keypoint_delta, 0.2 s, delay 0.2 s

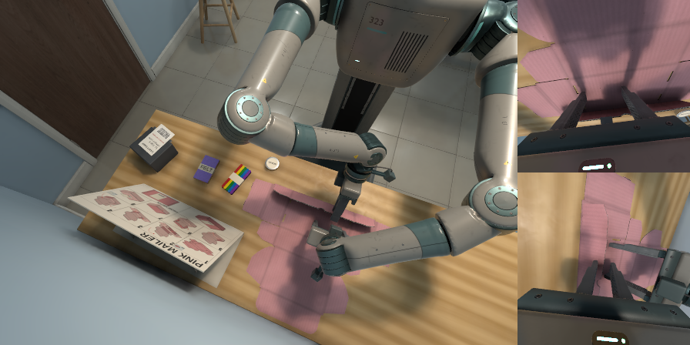R 210 854 212, -17 89 -42, -34 -45 -82, 29. L 191 895 169, 17 89 42, -93 0 38, 84. Base. Camera 1753, -4 92 39, 100 5 0

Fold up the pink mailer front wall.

R488526475507504514503505504 L502512503495501501503501498 B500500500
